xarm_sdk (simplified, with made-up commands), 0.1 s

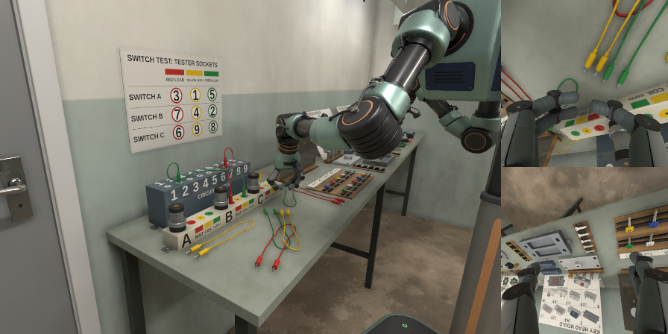R 428 -292 223, 42 -15 -89, -6 98 -19, 126, tips 0 -75 146, 12 74 147, -12 74 147. L 394 375 78, 22 -14 -97, 24 97 -8, 14, tips 0 16 130, 12 -15 130, -12 -15 131. Base. Camera -305 993 420, 79 -54 -28, -56 -83 1
right.set_servo_cartesian([428.1, -292.4, 223.3, -167.7, 23.8, -171.8])
right.set_gripper_position(850)
right.move_thumb(0.0, -74.9, 145.6)
right.move_index(11.5, 73.6, 146.7)
right.move_middle(-11.5, 73.6, 146.7)
left.set_servo_cartesian([394.1, 374.8, 78.1, -175.1, 14.3, 167.3])
left.set_gripper_position(94)
left.move_thumb(0.0, 15.9, 129.6)
left.move_index(11.5, -14.7, 130.4)
left.move_middle(-11.5, -15.4, 130.8)
base.move(0.0, 0.0, 0.0)

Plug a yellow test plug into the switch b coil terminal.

right.set_servo_cartesian([428.1, -292.4, 223.2, -167.8, 23.8, -171.8])
left.set_servo_cartesian([388.9, 368.9, 76.9, -179.0, 6.6, 154.6])
left.set_gripper_position(93)
left.move_index(11.5, -15.1, 130.7)
left.move_middle(-11.5, -15.8, 130.9)
